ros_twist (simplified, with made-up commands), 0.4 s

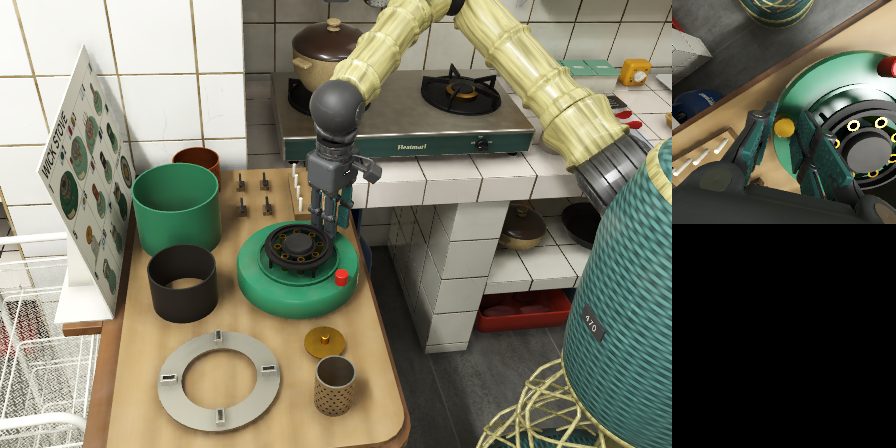R 579 -285 85, 0 1 -100, 73 68 0, 28. Camera 756 587 800, -16 -76 -63, -98 16 6

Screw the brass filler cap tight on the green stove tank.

twist: {linear: {x: 0.001, y: -0.002, z: 0.000}, angular: {x: 0.00, y: -0.02, z: 1.86}}
gripper: {position: 0.028}
